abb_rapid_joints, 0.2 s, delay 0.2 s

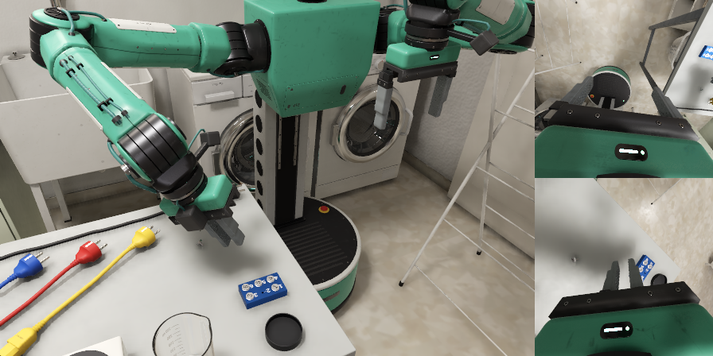R joints -48 111 40 95 129 -66 51, 574 -429 67, 10 45 -89, 62 67 41, 17. L joints 103 2 -75 75 -81 108 -104, 571 -91 227, 0 0 -100, 0 -100 0, 110. Torso joints 518. Camera 1022 -559 507, -75 33 -57, 40 92 0
T_ROB_R: MoveAbsJ [-48.3,111.3,40.2,95.0,128.5,-65.9,50.9], vmax, fine, tool0;
T_ROB_R: g_MoveTo 17.3;
T_ROB_L: MoveAbsJ [102.9,2.2,-75.4,74.7,-81.1,107.6,-104.5], vmax, fine, tool0;
T_ROB_L: g_MoveTo 110.0;
Set_torso [518.1];

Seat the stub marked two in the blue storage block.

T_ROB_R: MoveAbsJ [-46.1,109.1,40.0,98.4,120.9,-71.0,31.8], vmax, fine, tool0;
